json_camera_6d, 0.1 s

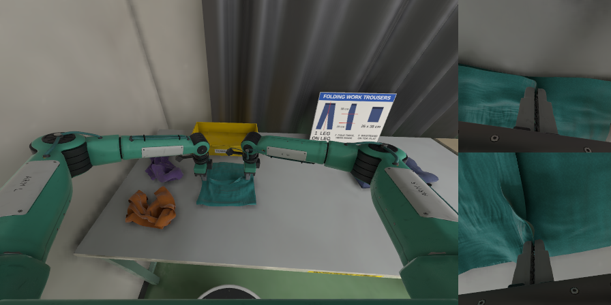R 90 117 749, 0 74 67, 5 -67 74, 3. L -119 120 747, 0 74 67, 6 -67 74, 3. Base. Head 0 42. Camera 631, 0 -74 -67
{"right": {"position": [0.090, 0.117, 0.749], "rotation": [-0.999, -0.032, 0.038, 0.050, -0.672, 0.738], "gripper": 0.003}, "left": {"position": [-0.119, 0.120, 0.747], "rotation": [-0.998, -0.039, 0.049, 0.062, -0.672, 0.738], "gripper": 0.003}, "base": [0.000, 0.000, 0.000], "head": [-0.001, 0.733]}

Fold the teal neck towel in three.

{"right": {"position": [0.091, 0.105, 0.729], "rotation": [-0.999, -0.031, 0.040, 0.051, -0.672, 0.739], "gripper": 0.002}, "left": {"position": [-0.119, 0.111, 0.729], "rotation": [-0.998, -0.039, 0.039, 0.055, -0.670, 0.741], "gripper": 0.003}, "base": [0.000, 0.000, 0.000], "head": [-0.002, 0.733]}
